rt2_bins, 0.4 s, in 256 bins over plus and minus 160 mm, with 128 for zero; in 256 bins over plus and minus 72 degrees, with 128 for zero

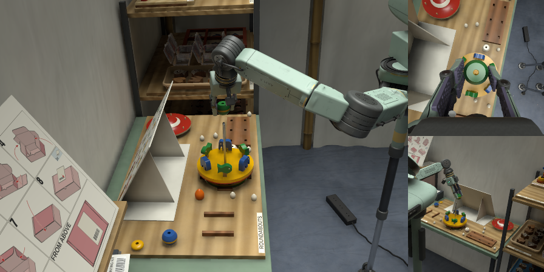R 767 -49 274, 1 -47 -88, -100 -2 0, 42. Base. Camera 935 1151 916, -7 -85 -53, -99 12 -6

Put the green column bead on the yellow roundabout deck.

0 127 138 123 129 128 129 179 128 128 128
